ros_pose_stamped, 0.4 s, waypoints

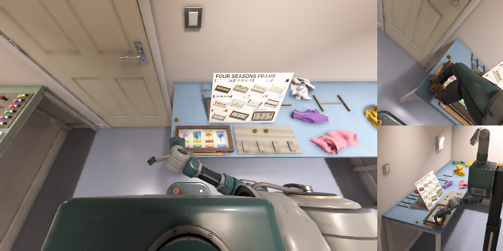R 322 72 834, 1 0 -100, 99 16 1, 19, tips 14 30 124, 23 62 125, 6 66 126, -10 42 56, -22 42 51. Base. Head 0 62. Camera 115 -1 1495, 47 0 -88, 0 -100 0
pose: {position: {x: 0.3217, y: 0.0718, z: 0.8340}, orientation: {x: 0.648, y: 0.762, z: 0.004, w: 0.001}}
gripper: {position: 0.0192}
thumb: {thumb_x: 0.0145, thumb_y: 0.0296, thumb_z: 0.1242}
index: {index_x: 0.0230, index_y: 0.0616, index_z: 0.1249}
middle: {middle_x: 0.0064, middle_y: 0.0661, middle_z: 0.1259}
ring: {ring_x: -0.0100, ring_y: 0.0425, ring_z: 0.0560}
little: {little_x: -0.0219, little_y: 0.0418, little_z: 0.0512}
base: {forward: 0.0000, left: 0.0000, turn_left: 0.000}
head: {pan: 0.001, tilt: 1.081}

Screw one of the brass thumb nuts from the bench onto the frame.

pose: {position: {x: 0.3203, y: 0.0696, z: 0.8340}, orientation: {x: 0.343, y: 0.940, z: 0.004, w: 0.001}}
gripper: {position: 0.0287}
thumb: {thumb_x: 0.0145, thumb_y: 0.0253, thumb_z: 0.1242}
index: {index_x: 0.0232, index_y: 0.0674, index_z: 0.1250}
middle: {middle_x: 0.0065, middle_y: 0.0703, middle_z: 0.1255}
ring: {ring_x: -0.0100, ring_y: 0.0409, ring_z: 0.0600}
little: {little_x: -0.0214, little_y: 0.0407, little_z: 0.0552}
base: {forward: -0.0002, left: 0.0000, turn_left: 0.000}
